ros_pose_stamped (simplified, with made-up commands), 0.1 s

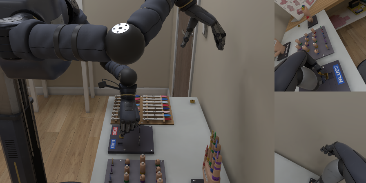R 608 -51 425, 0 0 -100, 100 0 0, 96, tips 15 -12 123, 21 106 124, 4 106 125, -13 107 122, -28 104 102. L 339 -54 59, -13 4 -99, -24 97 7, 0, tips 15 -37 124, 16 -53 125, 7 -45 63, -10 -42 56, -22 -41 51. Camera 449 -951 699, -5 89 -45, 100 6 0
right_pose: {position: {x: 0.6077, y: -0.0507, z: 0.4251}, orientation: {x: -0.707, y: -0.707, z: 0.000, w: 0.000}}
right_gripper: {position: 0.0960}
right_thumb: {thumb_x: 0.0150, thumb_y: -0.0120, thumb_z: 0.1231}
right_index: {index_x: 0.0211, index_y: 0.1056, index_z: 0.1242}
right_middle: {middle_x: 0.0040, middle_y: 0.1063, middle_z: 0.1253}
right_ring: {ring_x: -0.0125, ring_y: 0.1067, ring_z: 0.1216}
right_little: {little_x: -0.0281, little_y: 0.1043, little_z: 0.1022}
left_pose: {position: {x: 0.3389, y: -0.0536, z: 0.0594}, orientation: {x: 0.125, y: -0.990, z: -0.027, w: 0.064}}
left_gripper: {position: 0.0000}
left_thumb: {thumb_x: 0.0152, thumb_y: -0.0368, thumb_z: 0.1236}
left_index: {index_x: 0.0164, index_y: -0.0531, index_z: 0.1251}
left_middle: {middle_x: 0.0067, middle_y: -0.0452, middle_z: 0.0630}
left_ring: {ring_x: -0.0100, ring_y: -0.0424, ring_z: 0.0562}
left_little: {little_x: -0.0218, little_y: -0.0415, little_z: 0.0512}

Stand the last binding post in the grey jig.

right_pose: {position: {x: 0.6079, y: -0.0501, z: 0.4251}, orientation: {x: -0.708, y: -0.707, z: 0.000, w: 0.000}}
left_pose: {position: {x: 0.3308, y: -0.0575, z: 0.0440}, orientation: {x: 0.115, y: -0.991, z: -0.031, w: 0.067}}
left_gripper: {position: 0.0004}
left_thumb: {thumb_x: 0.0161, thumb_y: -0.0456, thumb_z: 0.1208}
left_index: {index_x: 0.0174, index_y: -0.0451, index_z: 0.1222}
left_middle: {middle_x: 0.0067, middle_y: -0.0452, middle_z: 0.0628}
left_ring: {ring_x: -0.0105, ring_y: -0.0419, ring_z: 0.0565}
left_little: {little_x: -0.0214, little_y: -0.0415, little_z: 0.0512}
